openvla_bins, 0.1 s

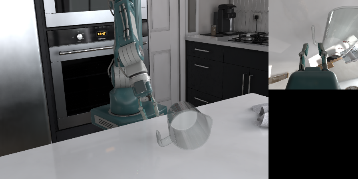R 51 78 1019, 31 94 -13, 94 -32 -12, 27. Base. Camera 435, -5 -96 -28

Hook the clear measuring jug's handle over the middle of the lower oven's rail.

132 136 129 128 126 128 97 128 128 128
